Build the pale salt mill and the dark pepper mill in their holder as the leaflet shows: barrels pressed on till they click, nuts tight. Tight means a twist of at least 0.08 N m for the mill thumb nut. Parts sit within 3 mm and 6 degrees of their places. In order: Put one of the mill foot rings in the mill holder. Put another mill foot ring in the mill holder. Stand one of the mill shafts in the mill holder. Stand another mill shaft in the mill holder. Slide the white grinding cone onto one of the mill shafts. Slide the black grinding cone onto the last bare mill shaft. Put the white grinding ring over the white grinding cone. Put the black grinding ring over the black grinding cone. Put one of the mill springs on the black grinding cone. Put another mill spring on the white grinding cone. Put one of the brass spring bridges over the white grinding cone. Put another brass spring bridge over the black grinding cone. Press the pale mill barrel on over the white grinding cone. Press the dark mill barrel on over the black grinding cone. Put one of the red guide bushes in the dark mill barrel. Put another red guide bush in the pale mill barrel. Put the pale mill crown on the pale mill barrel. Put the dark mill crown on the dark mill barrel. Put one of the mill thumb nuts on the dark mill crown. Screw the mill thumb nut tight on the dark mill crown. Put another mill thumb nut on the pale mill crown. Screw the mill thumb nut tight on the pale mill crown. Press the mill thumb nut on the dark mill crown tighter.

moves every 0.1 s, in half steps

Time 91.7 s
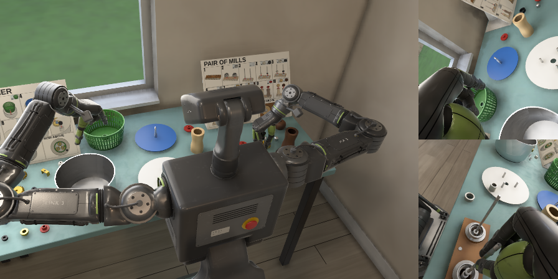C543 R569738500506597476402501480000t515535625i517551625m506544568r490542560l479540554e644692470 L426698463492600505449500414072t515512623i516395624m506456574r490460566l479461560e396680376

R500506500
R500508500
R499508498
R499508498
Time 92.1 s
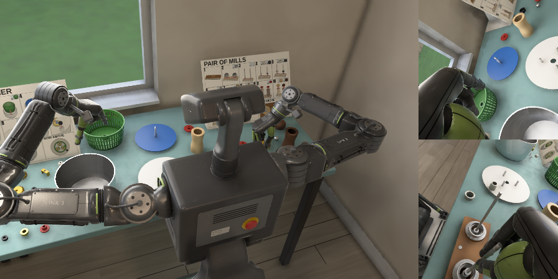C543 R568739500506597476402501481000t515535625i517551625m506544568r490542560l479540554e644692470 L426698463492600505449500414072t515512623i516395624m506456574r490460566l479461560e396680376

R502508499
R502508499
R500508500
R500506500
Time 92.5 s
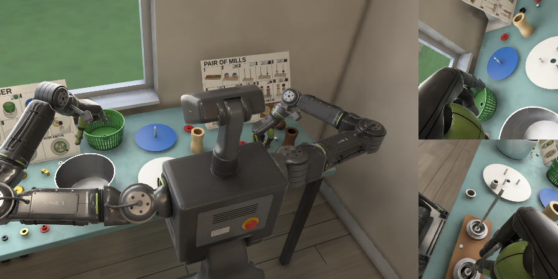C543 R568742500506597476402501480000t515535625i517551625m506544568r490542560l479540554e644692470 L426698463492600505449500414072t515512623i516395624m506456574r490460566l479461560e396680376

hold
hold
R500502497t501509497i500501500r500500501
Rt501504499i499508502
Rt500487502i498524503m500500502l500500501
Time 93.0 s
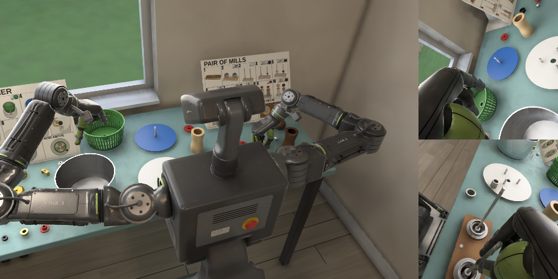C543 R568742500506597476402501480000t515536625i516553626m506544568r490541560l479540554e644692470 L426698463493600505449500414072t515512623i516395624m506456574r490460566l479461560e396680376

R500500500t499469502i497537502m500500504r500500502l500500502
Rt500460500i499547497m500500506r500499504l500500502
Rt500463496m500499504r500499505l500500503
Rm500500502r500499503l500500502
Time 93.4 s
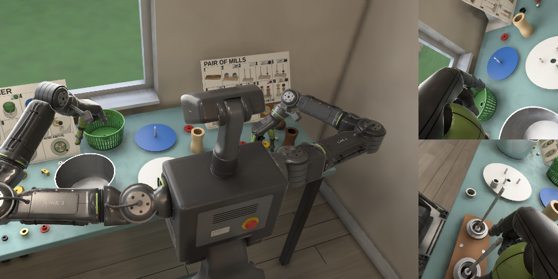C543 R568742500506597476402501481056t515499626i515598626m506544573r490541564l478540557e644693470 L426698463493600505449500414072t515512623i516395624m506456574r490460566l479461560e396680376

Ri501508498m500500501r500500502
Rl500500501
hold
hold
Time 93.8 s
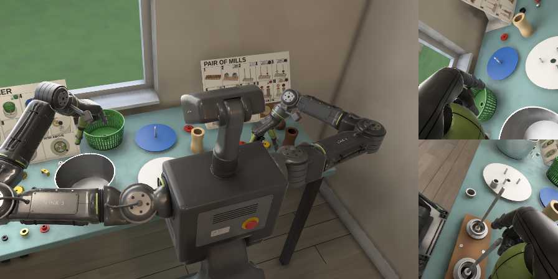C543 R568742500506597476402501480072t515488623i516606624m506544574r490540566l479539559e644693470 L426698463492600505449500414072t515512623i516395624m506456574r490460566l479461560e396680376

Rl501499501
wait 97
R499496506 L491508505499496498500t500491501i499509501
R499492514 L480520511497490497500t500488501i499511501
R499478521 L462538520497484493500t500486501i500513501
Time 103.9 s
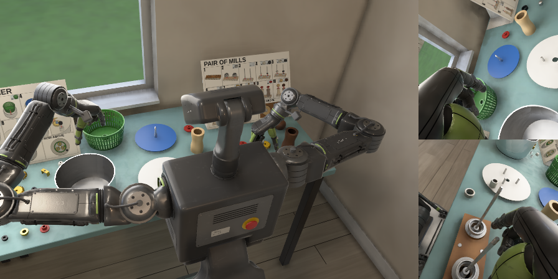C543 R568742502506597476402501480072t515488623i516606624m506544574r490540566l479539559e643693471 L424700465494600504452500412060t515505624i515403625m506456574r490460566l479461560e396680376

R503462526 L446552528496476488500t500490497i500513491
R518442519 L429564537493470485500t500489491i500513486
R535428508 L420572541493466485500t501487483i501512483
R550424501498500501500 L417576544495464484500i501510489
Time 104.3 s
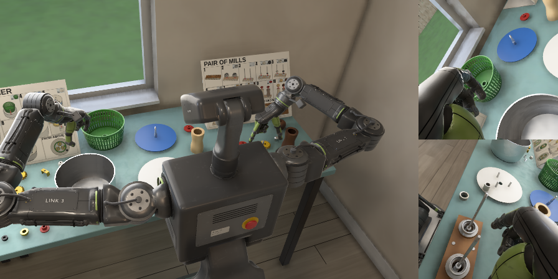C543 R572730506506597476402501481072t515488623i516606624m506544574r490540566l479539559e643691471 L410713472504600498471500404036t516489616i515420612m506456574r490460566l479461560e395683378

R557430498 L416576545497462484500t501489490i502509496
R549448497 L417576544499464483500t500496496i501503499
R532466498500500500500 L419578543499464483500t500496499i500503500e498504532
R516482497 L423584539502462483500i500502499l500500499e497504538
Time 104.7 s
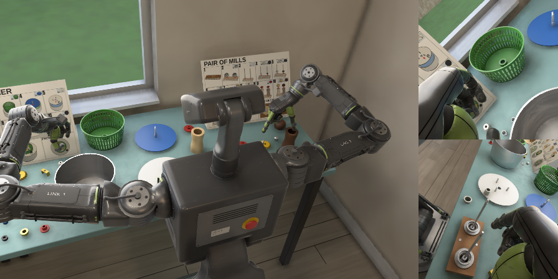C543 R582719506505597476402500480072t515488623i516606624m506544574r490540566l479539559e645690468 L392731482519598499499499400024t517481606i517427608m506456574r490460566l479461560e394684384

L431588535502462483500t500492498i501510497m500500498r500499498l500500498
L441594529503464485500t500499499i500502499m500501500r500499500l500500499
L452598523506466485500t501490497i502509497m500500498r500499498l501500498
L464588516506470488500t500502501i499495502m500500501r500500501l501500501
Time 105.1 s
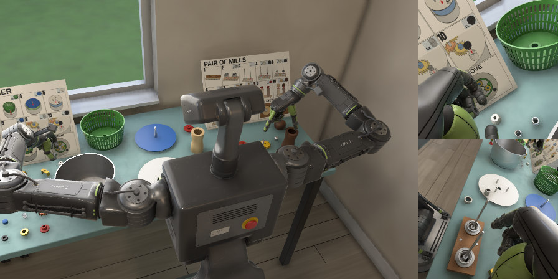C543 R582718506505597475402500480072t515488623i516606624m506544574r490540566l479539559e645690467 L379751489531595508525499403016t517476605i518433606m506457573r490459565l478461559e394689393

L478572510505476491500
L489548506505486493500
L496530501502492496500
hold
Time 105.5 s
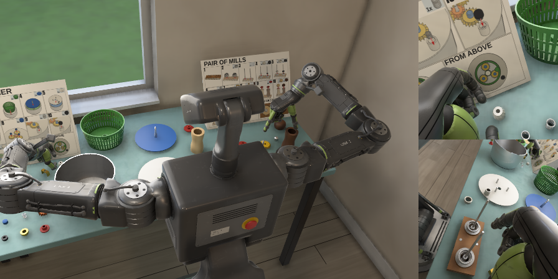C543 R582718506505597475402500480072t515488623i516606624m506544574r490540566l479539559e645690467 L375763491536592514537500407020t517478606i517429608m506456574r490460566l479461560e394694396

hold
L502498499
hold
hold
hold
hold
hold
R503498497
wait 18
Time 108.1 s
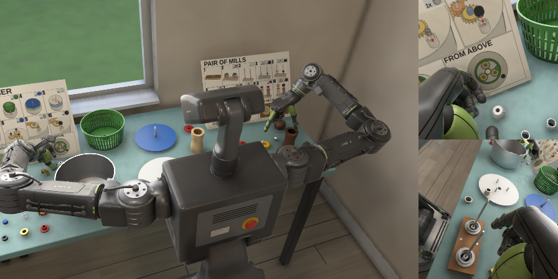C543 R583718506505597475402500480072t515488623i516606624m506544574r490540566l479539559e645690467 L375764491535592514537500407020t517478606i517428608m506456574r490460566l479461560e394695396

L506506508
L512518518
L514528520
L510532515t500498500i500501500
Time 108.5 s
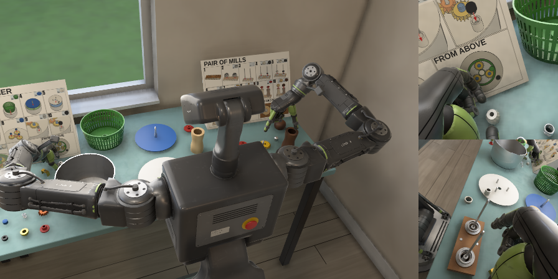C543 R583718506505597475402500480072t515488623i516606624m506544574r490540566l479539559e645690467 L377768494536592514537499407020t517478606i517428608m506456574r490460566l479461560e394696400

L506526508t500497499i500503499m500500499r500500499l500500499
L504528505499502498500t501495499i501504499m500500497r500500497l500500497
R495500504 L501522504t501494498i501505498e503504516
Lt501494499i501504499m500500497r500500497
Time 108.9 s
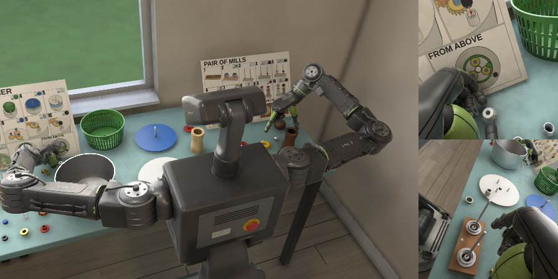C543 R583718505505597476402500480072t515488623i516606624m506544574r490540566l479539559e645690467 L378770494534592517538503407013t517474605i518434606m506456572r490460564l479461557e395698400

L499512506493502498500t500495499i500503499m500500497r500500497l501499498
L501514504t500496500i500502500m500500497r500500497l501499498
Lt500497500i500502500m500500497r500500497l501499498
Lt500497500i500503500m500500497r500500497l500500498
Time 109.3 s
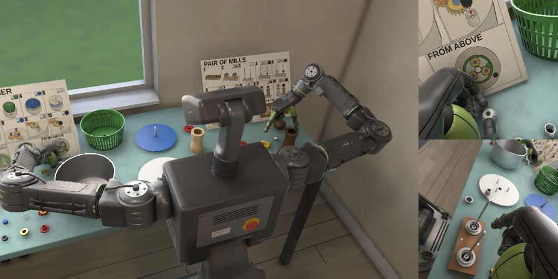C543 R583718505505597475402500480072t515488623i516606624m506544574r490540566l479539559e645690467 L378770495534592518538504407005t517468605i518439605m506456568r490460561l479460555e395698400

Lt500496499i500503500m500500497l500500498
Lt501495499i501504500m500500497r500499497l500500498
Lm500500497l500499498
Lm500499498
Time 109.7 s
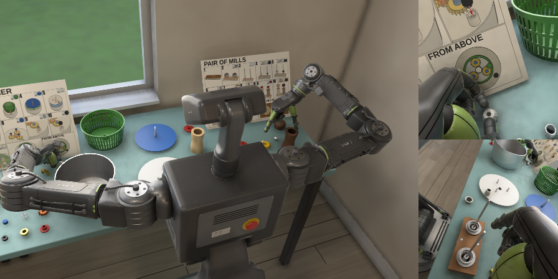C543 R583718505505597475402500480072t515488623i516606624m506544574r490540566l479539559e645690467 L377770495534592517538503407005t518468606i519439606m506456564r490459558l479459552e395698401

Lt500495498i500504499r499499499l500499499
hold
hold
Lm500499499r500499499
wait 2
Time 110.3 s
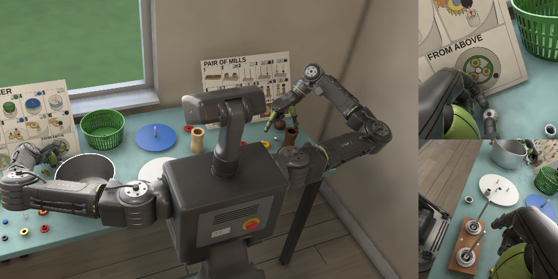C543 R583718505505597475402500480072t515488623i516606624m506544574r490540566l479539559e645690467 L377770495534592517537503407005t518468606i518439607m506455562r490458556l478458551e395698401

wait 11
L502504499t500496499i501503499
L501494494496504498500t500499500i500501500
L504488492496514498500t500501500i500499500
L506484488497522500500t500504500i499496500
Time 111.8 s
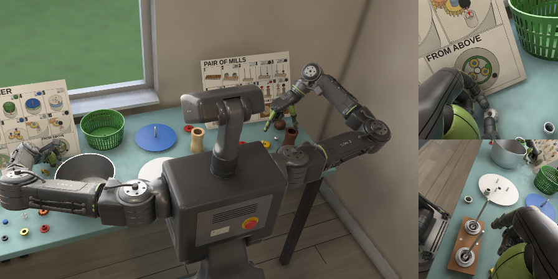C543 R582718506505597475402500480072t515488623i516606624m506544574r490540566l479539559e645690467 L378769494536593513533501406004t518467606i518440607m506455562r490458556l478458551e394697400

L506488488499524498500t499514501i498486500m500501505r500502503l500501503
L503492487500520500500t497516502i498484501m500502507r500502506
L502496490500512500500t497512501m500501508r500502506l501503504
Lt498506500m500501507r500500503l501501505
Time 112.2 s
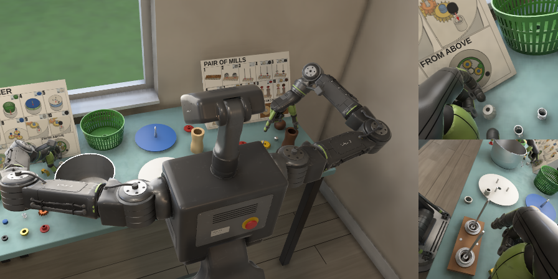C543 R583718506505597475402500480072t515488623i516606624m506544574r490540566l479539559e645690467 L379768492537593508519500402027t515482607i516424608m506456569r490460561l478460554e395699401

Lm500500505r500500502
Lt501501500i500499500r500500502l500500503
Lr500500502l500500502
Lm500500501r500500502
Lr500500502
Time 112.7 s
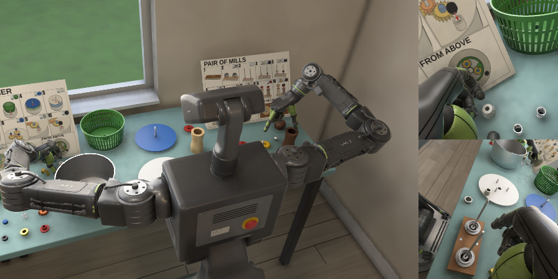C543 R582718506505597475402500480072t515488623i516606624m506544574r490540566l479539559e645690467 L379768492537593507519500402029t516484607i516422608m506457574r490460565l479461559e395699401

hold
L500498500
hold
L499498498
hold
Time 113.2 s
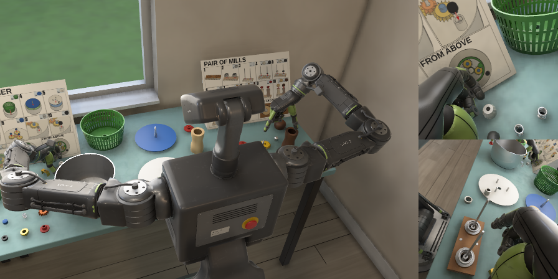C543 R582718506505597475402500480072t515488623i516606624m506544574r490540566l479539559e645690467 L378768492537593507519500402029t516484607i516422608m506457574r490460566l479461559e395699401

hold
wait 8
L502502499
L502506499
L502508499
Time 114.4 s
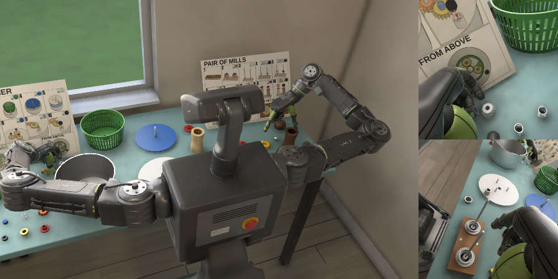C543 R582718506505597475402500480072t515488623i516606624m506544574r490540566l479539559e645690467 L378769492537593508519500402029t516484607i516422608m506457574r490460566l479461559e395699401

L500508497
L500508497
L502508499
L502508499
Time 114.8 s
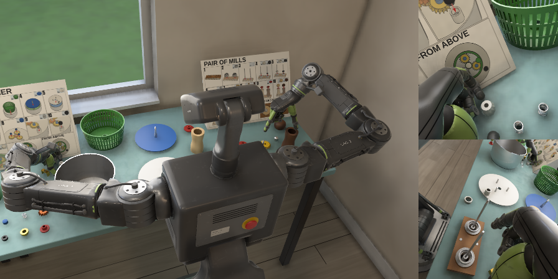C543 R582718506505597475402500480072t515488623i516606624m506544574r490540566l479539559e645690467 L378771492537593508519501402029t516484607i516423607m506457574r490460566l479461559e395700402

L502498499
hold
hold
hold
hold
hold
Li499499500
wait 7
Li499498500
hold
hold
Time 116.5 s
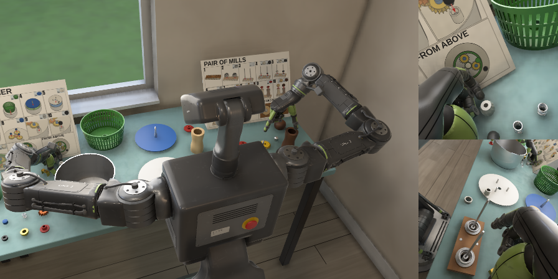C543 R583718506505597475402500480072t515488623i516606624m506544574r490540566l479539559e645690467 L378771492537593508519500402030t516484607i516422607m506457574r490460566l479461559e395700402

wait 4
L500498497
L501500494
L501502492499502498500
L502504490
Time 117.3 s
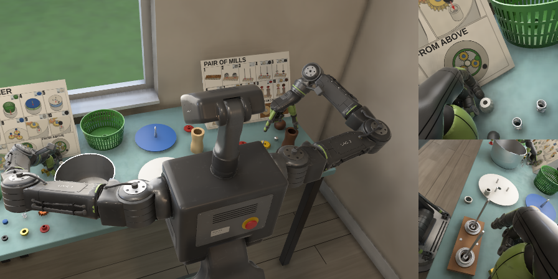C543 R582718506505597475402500480072t515488623i516606624m506544574r490540566l479539559e645690467 L378771491538592507518500402030t516484607i516421608m506457574r490460566l479461559e395701401

L502504493i500501500
L501504494
L500504497
L502498499i500501500
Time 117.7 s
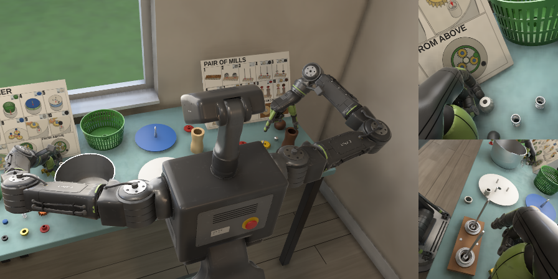C543 R583718506505597475402500480072t515488623i516606624m506544574r490540566l479539559e645690467 L379772490538592507518500402030t516484607i516421607m506457574r490460566l479461559e395701401

Li500501500
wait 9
Lt500500499
hold
hold
hold
Lt500501500
hold
hold
hold
hold
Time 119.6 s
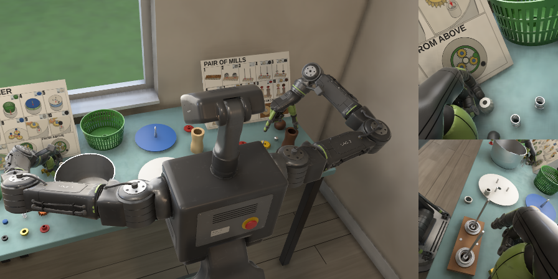C543 R582718506505597475402500480072t515488623i516606624m506544574r490540566l479539559e645690467 L379772490538592507518500402030t516484607i516422607m506457574r490460566l479461559e395701401

L503496497501498502500
L506494498t500495499i500505500
hold
hold
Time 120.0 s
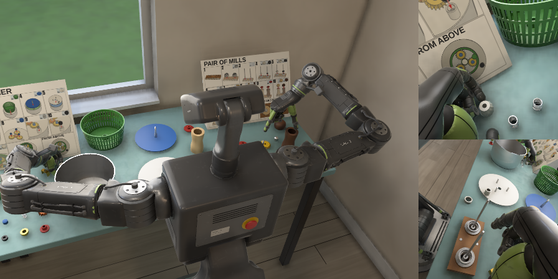C543 R583718506505597475402500480072t515488623i516606624m506544574r490540566l479539559e645690467 L379772490537593508519500402024t516480606i516426607m506457574r490460566l479461559e395700400

Lt501497500i501505500
L500498497502500499500t501498500i501505500
Lt501498500i501505500
Lt500498500i500505500
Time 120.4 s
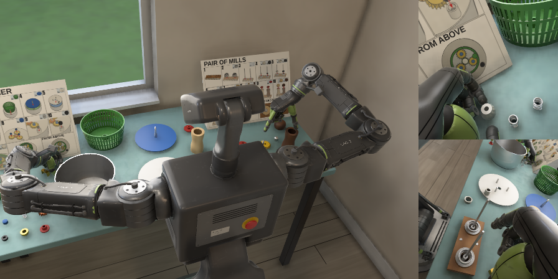C543 R582718506505597475402500480072t515488623i516606624m506544574r490540566l479539559e645690467 L379772490538592508519501402018t517477606i517432607m506457574r490460566l479461559e395701400

Lt500497500i500505500
Lt500497500i500505500
Lt500496500i500505500
Lt501496500i501505500
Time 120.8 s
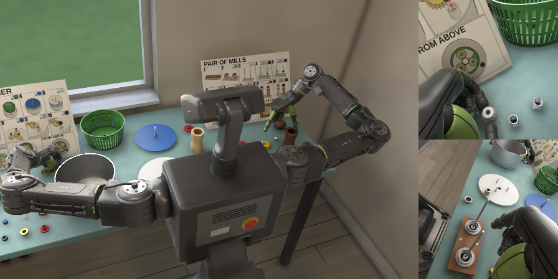C543 R582718506505597475402500480072t515488623i516606624m506544574r490540566l479539559e645690467 L379772490538592508519501402012t517474606i518437608m506457574r490460566l479461559e395701400

Lt501496500i501505500
Lt501496500i501505500
Lt500501500i500501500
Lt500498499i500502498m500500499r500500499l500500499
Lt500496498i501504497m500500497r500500497l500500497
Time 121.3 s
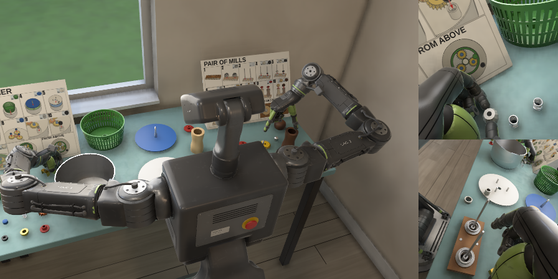C543 R582718506505597475402500480072t515488623i516606624m506544574r490540566l479539559e645690467 L379772490538592508519501402009t518472606i518440608m506457574r490460566l479461559e395701400

Lt500494498i501505497l501500497
L500498500m500500497r500500497
L500498503i501507497m500500497r500500497l501499498
L501498504t499498498i500505498m500500497l500500498
